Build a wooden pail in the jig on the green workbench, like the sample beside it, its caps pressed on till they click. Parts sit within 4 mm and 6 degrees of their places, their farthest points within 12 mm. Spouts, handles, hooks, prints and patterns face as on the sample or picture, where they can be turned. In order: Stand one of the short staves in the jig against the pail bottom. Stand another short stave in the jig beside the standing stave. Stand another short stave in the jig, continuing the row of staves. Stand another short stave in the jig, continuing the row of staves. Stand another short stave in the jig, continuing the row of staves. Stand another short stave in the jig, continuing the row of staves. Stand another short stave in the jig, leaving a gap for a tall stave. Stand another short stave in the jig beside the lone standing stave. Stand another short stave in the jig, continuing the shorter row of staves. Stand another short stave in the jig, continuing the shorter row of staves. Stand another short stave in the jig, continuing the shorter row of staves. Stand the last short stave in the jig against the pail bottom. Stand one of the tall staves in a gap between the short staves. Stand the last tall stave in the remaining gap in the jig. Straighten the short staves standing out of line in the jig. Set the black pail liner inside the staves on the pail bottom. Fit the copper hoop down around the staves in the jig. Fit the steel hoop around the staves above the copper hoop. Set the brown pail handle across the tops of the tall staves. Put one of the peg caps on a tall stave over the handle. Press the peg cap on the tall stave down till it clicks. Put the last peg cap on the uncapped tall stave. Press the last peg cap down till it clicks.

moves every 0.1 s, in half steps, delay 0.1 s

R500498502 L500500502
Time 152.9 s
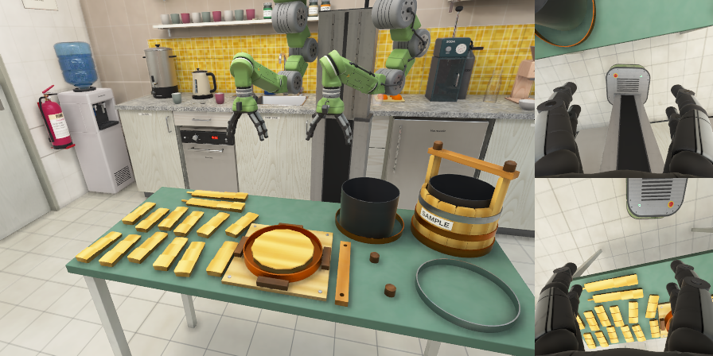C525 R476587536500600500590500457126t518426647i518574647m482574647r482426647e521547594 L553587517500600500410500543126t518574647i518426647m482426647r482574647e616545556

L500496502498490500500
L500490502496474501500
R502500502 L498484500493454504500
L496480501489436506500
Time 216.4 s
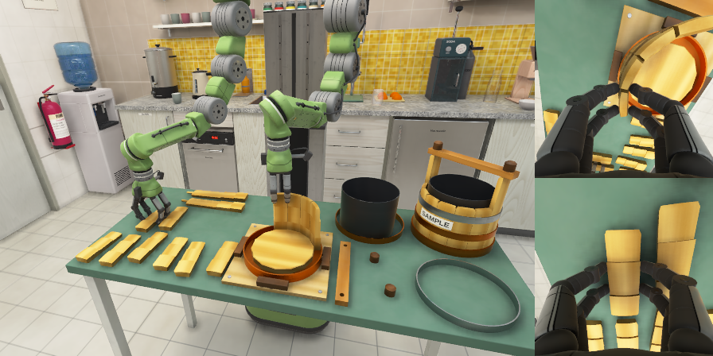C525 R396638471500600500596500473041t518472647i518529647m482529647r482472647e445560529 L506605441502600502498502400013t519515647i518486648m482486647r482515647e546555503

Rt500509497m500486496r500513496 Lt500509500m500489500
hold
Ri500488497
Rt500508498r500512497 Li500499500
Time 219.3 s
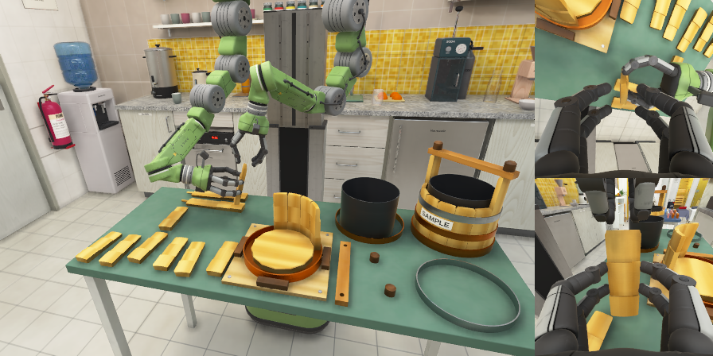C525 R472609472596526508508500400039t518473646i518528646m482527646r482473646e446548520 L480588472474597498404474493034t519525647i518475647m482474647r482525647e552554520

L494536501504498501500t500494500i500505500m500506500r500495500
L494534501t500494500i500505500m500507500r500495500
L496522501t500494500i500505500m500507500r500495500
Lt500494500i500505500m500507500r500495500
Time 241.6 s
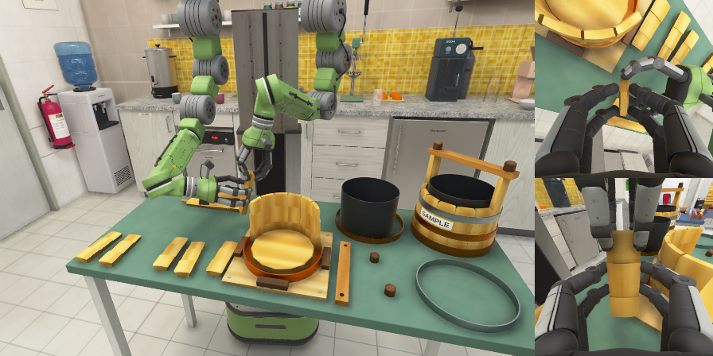C525 R478608457593526527528501404038t518473646i518528646m482527646r482473646e439554504 L484595458474596493408474473011t519513647i518486647m482486647r482512647e545558520

Lt500498499i500503499m500503499r500497499
Lt500495497i500508496m500508496r500492496
Lt500492496i500513494m500513494r500487494
Lt500490496i500514494m500514494r500485493
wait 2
Rt500504499i500494499m500493499r500507499 Lr500486494
Rt500499500i500499500m500499500r500501500
Ri500501500m500501500r500499500
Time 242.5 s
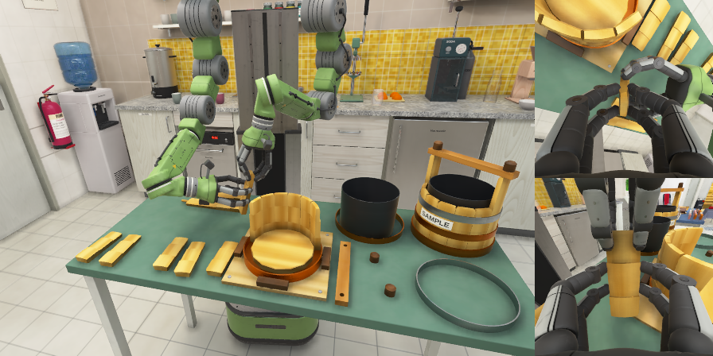C525 R478608457593526527528501404038t518473646i518528646m482527646r482473646e439554504 L484595458474596493408474473007t519511647i518488646m482488646r482511647e545558520

Rt500498500i500502500m500502500r500499500
Rt500498500i500502500m500502500r500498500
Rt500497500i500503500m500503500r500497500
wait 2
R494496499t500499500 L509498504
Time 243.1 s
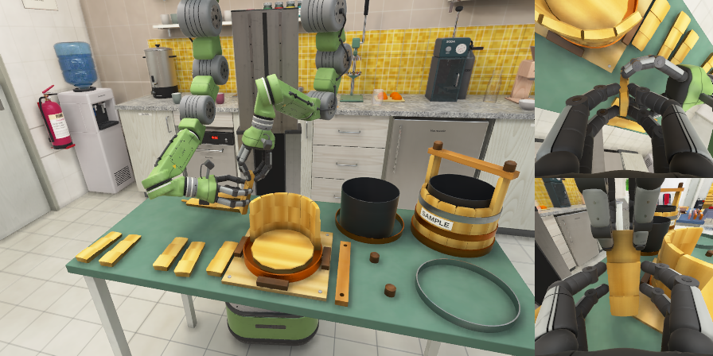C525 R478608457593526527528501404047t518469646i518532646m482531647r482469647e439554504 L484595458474596493408474473007t519511647i518488646m482488646r482511647e545558520

R481492496m500501500r500499500 L522498507500498500500
R463490490498500500500 L518500500502494500500
R444488486495498503500 L497498484504488499500
R433492482488496509500 L465498461506476499500
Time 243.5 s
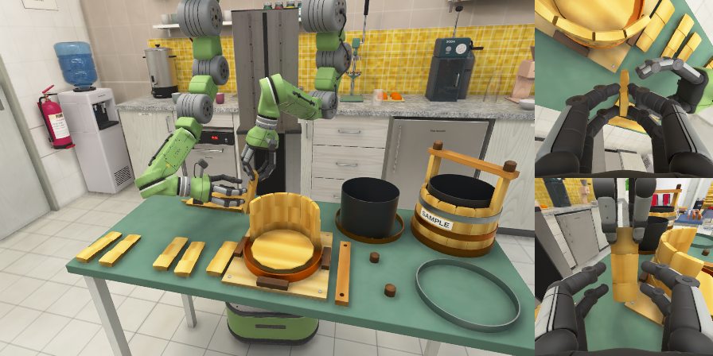C525 R473607455593527527528500404048t518468646i518532646m482532647r482468647e438553502 L487595458475597494408474469007t519511647i518488646m482488646r482511647e546557522

R428498479477494517500e477476480 L437498438510464498500
R422506478469490525500e480476486 L425498418512456497500
R415508478461486529500e481476490 L425496402512450497500
R411510477458482532500e484482493 L437496389512446497500
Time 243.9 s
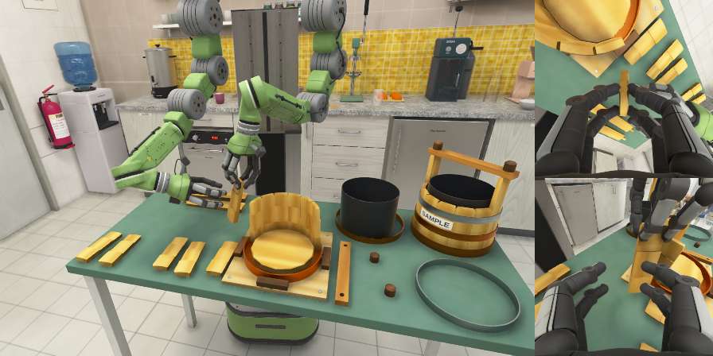C525 R456608450586544525534487407048t518468646i518532646m482532647r482468647e433548498 L474595443478597495419479444007t519511647i518488646m482488646r482511647e535556508

R409510477459478536500 L453494379512446497500
R408510475461476537500 L476494374509446496500
R410510475463476535500t500499500 L500494369509444496500
R410510475465474536500 L523496372507444496500
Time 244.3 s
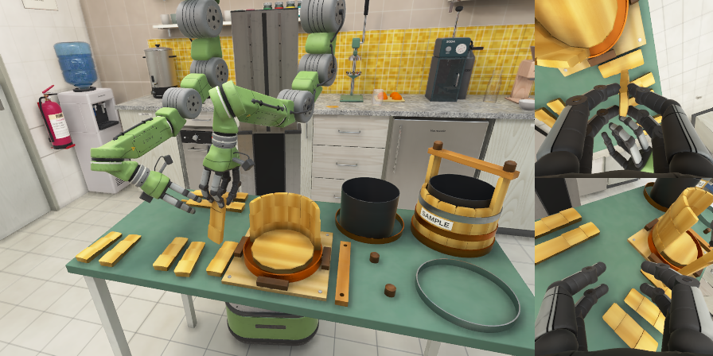C525 R436611444569570521553471420048t518468646i518532646m482532647r482468647e430547497 L465595418483599497446488416007t519511647i518488646m482488646r482511647e520550485

R410512475465472538500 L542496376507444496500
R410512475467470538500 L565496385507444496500
R411512477470468539500 L583496396505444497500
R413512476474466539500 L602498414505444495500
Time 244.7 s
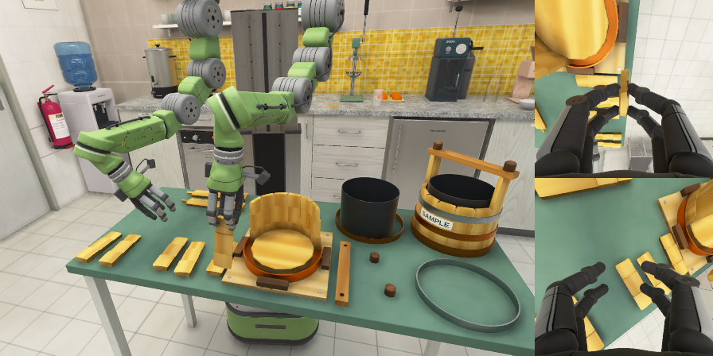C525 R416615439545588513575471440049t518467646i518532646m482532647r482468647e428551497 L475594392488599498484496401007t519511647i518488646m482488646r482511647e516538465

R412512474476466540500 L614496432505444495500
R417510475478468540500 L623498452505444495500
R426510480482470537500 L629498474505446495500
R439512485487474532500 L621498502505448493500
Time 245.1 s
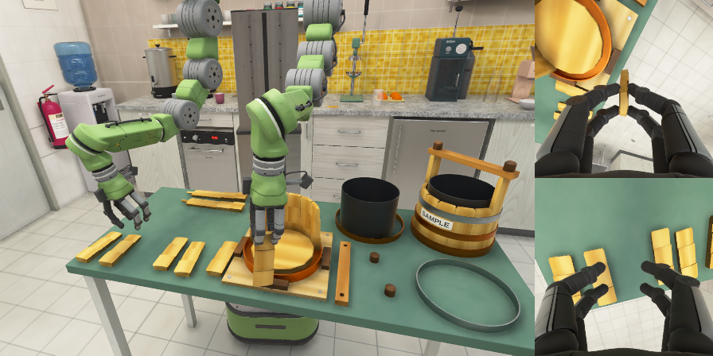C525 R396618433517598505592486465049t518467646i518532646m482532647r482468647e427555496 L499594379492600499524501403007t519511647i518488646m482488646r482511647e524531455

R452514488491480525500 L603498531503448493500
R470526492494488518500 L579502562503448493500
R485540495494494511500 L555504592503450493500
R496546501 L537506600505454493500
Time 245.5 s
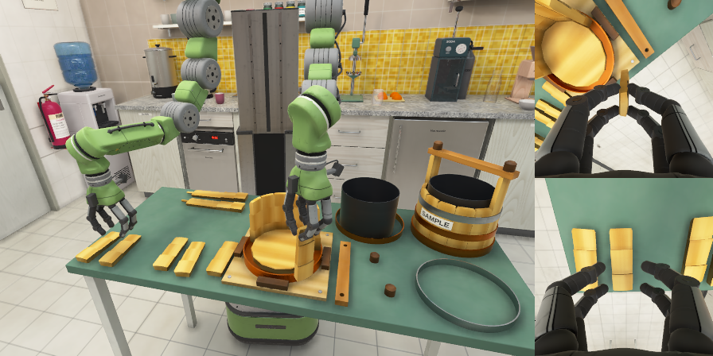C525 R386622430501600501597499477049t518467646i518532646m482532647r482468647e426557495 L519595386497600499559501419007t519511647i518488646m482488646r482511647e534539461

R500536502 L524504591503462495500
R502524502 L516510564503474497500
R504512501500500500500 L512520534503486497500
L507520513
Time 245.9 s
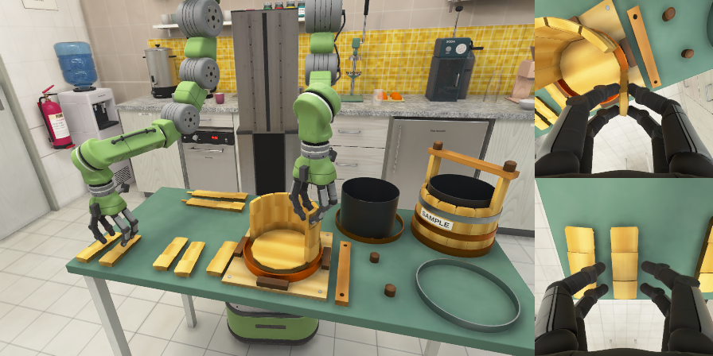C525 R386629430500600500597500478049t518467646i518532646m482532647r482468647e426558495 L524596403500600499577500436007t519511647i518488646m482488646r482511647e537549477

R502498500 L503512503
hold
hold
hold
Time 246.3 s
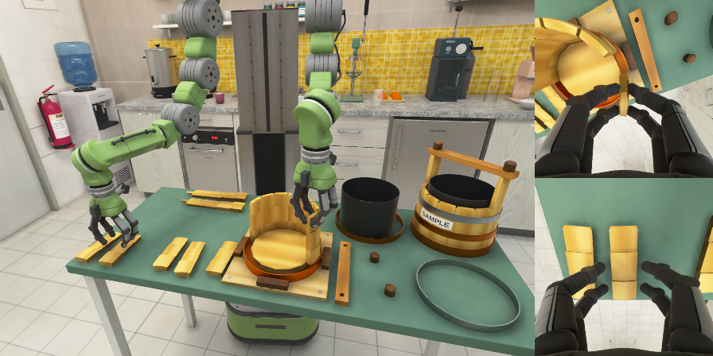C525 R386629430500600500598500478049t518467646i518532646m482532647r482468647e426558495 L524599403500600500577500436007t519511647i518488646m482488646r482511647e537550478

hold
R503510505 L499506504
R504524507 L497512507498500498500
R504532507 L497516505
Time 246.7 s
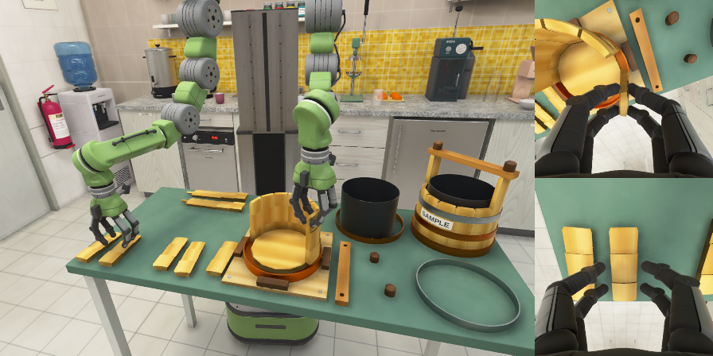C525 R386631430500600500598500478049t518467646i518532646m482532647r482468647e426559495 L524600403501600500577500436007t519511647i518488646m482488646r482511647e537551478

R503532505 L499518504
R502524502498502500500 L500520502
R500516502 L500516502
R500506502 L500508502
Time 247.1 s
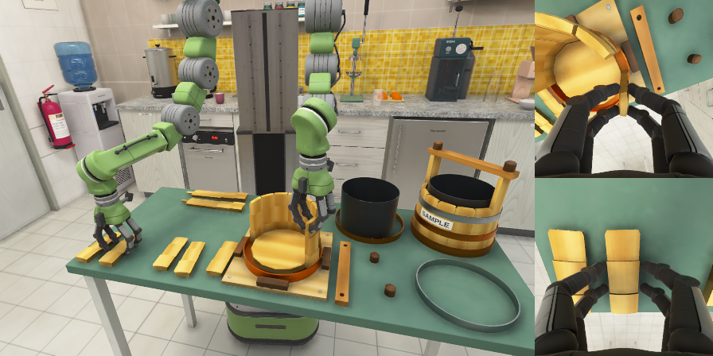C525 R386637431500600500597500477049t518467646i518532646m482532647r482468647e426559495 L523604404501600499577499436007t519511647i518488646m482488646r482511647e537552479

L503502503
hold
hold
Rt500502500i500498500m500497500r500503500 Lt500494497i500510496m500510496r500490495
Rt500504500i500496500m500495500r500505500 Lt500498499i500503499m500503499r500496499
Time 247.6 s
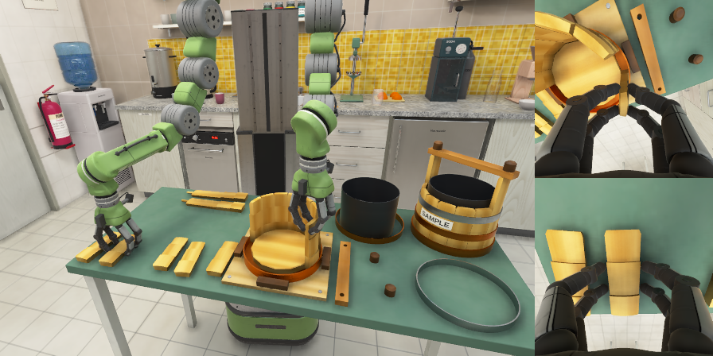C525 R386638431500600499597500477049t518467646i518532646m482532647r482468647e426559495 L523605404501600499577499436007t519511647i518488646m482488646r482511647e537553480

L500500502t500501500i500499500m500499500r500501500
Rt500504500i500496500m500495500r500505500 Lt500501500r500501500
Rt500504500i500496500m500499500r500499500 Lt500502500i500498500m500498500r500502500
Rt500501500i500499500m500498500r500502500 Lt500502500i500498500m500498500r500502500
Rt500503499i500494499m500493498r500507498 Lt500506500i500494500m500494500r500507500
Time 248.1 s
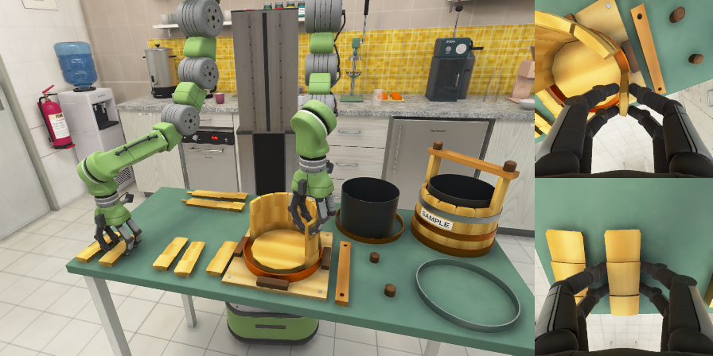C525 R386638431500600499597500477041t518471646i518529647m482529647r482471647e426559495 L523605404501600499577499436011t519513647i518486647m482486647r482513647e537553480

Rt500507498i500489497m500487496r500514496 Lt500511500i500489500m500489500r500511500
Rt500509498i500486496m500485496r500515496 L502498502t500510500i500491500m500491500r500511500
hold
Ri500488497m500487497
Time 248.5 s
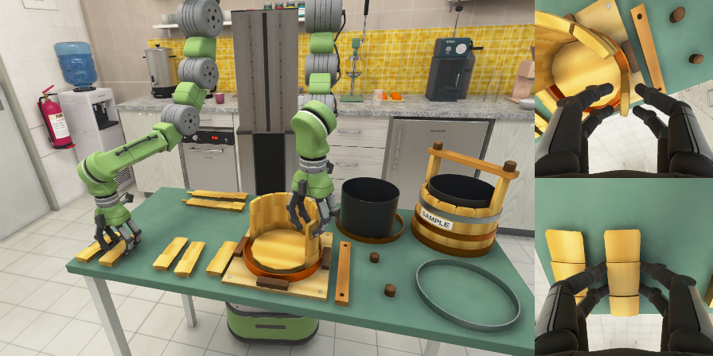C525 R386638431500600500597500477039t518472646i518527646m482527646r482472646e426559495 L523605404501600499577499436031t519523647i518477647m482476647r482523647e537553480

hold
R502494502 L502494502
R502478502 L500474502
R502458502 L501454504
